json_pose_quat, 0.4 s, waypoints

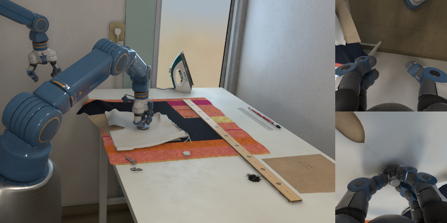R 664 -139 891, 18 1 -98, 98 5 18, 12, tips 0 -16 113, 16 19 117, -16 18 116. L 496 235 1053, 17 2 -99, -80 59 -13, 50, tips 0 37 116, 15 -35 117, -15 -35 117. Camera -661 -902 1466, 85 42 -32, 46 -88 7
{"right": {"position": [0.664, -0.139, 0.891], "rotation": [0.061, 0.685, 0.723, 0.067], "gripper": 0.012, "thumb": [0.000, -0.016, 0.113], "index": [0.016, 0.019, 0.117], "middle": [-0.016, 0.018, 0.116]}, "left": {"position": [0.496, 0.235, 1.053], "rotation": [0.080, -0.453, 0.887, -0.031], "gripper": 0.050, "thumb": [0.000, 0.037, 0.116], "index": [0.015, -0.035, 0.117], "middle": [-0.015, -0.035, 0.117]}}

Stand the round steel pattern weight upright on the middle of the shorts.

{"right": {"position": [0.662, -0.140, 0.888], "rotation": [0.060, 0.685, 0.723, 0.066], "gripper": 0.042, "thumb": [0.000, -0.035, 0.116], "index": [0.015, 0.029, 0.117], "middle": [-0.015, 0.028, 0.117]}, "left": {"thumb": [0.000, 0.038, 0.116]}}
